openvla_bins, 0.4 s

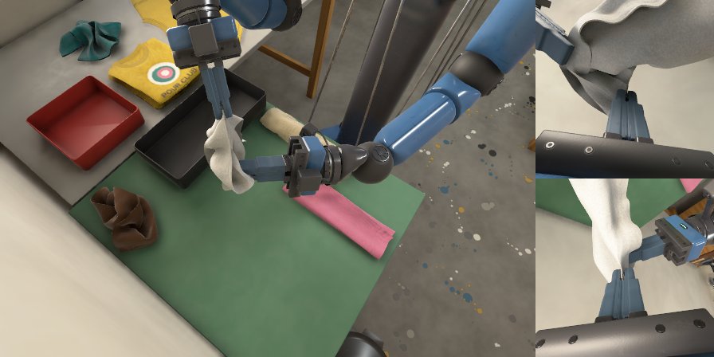R -69 -105 473, 22 94 27, 97 -25 7, 3. L -35 -13 501, -98 6 -20, -8 77 64, 2. Base. Camera 1503, 1 -47 -88

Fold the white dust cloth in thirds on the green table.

128 128 128 128 128 128 16 129 136 130 128 128 128 8 128 128 128
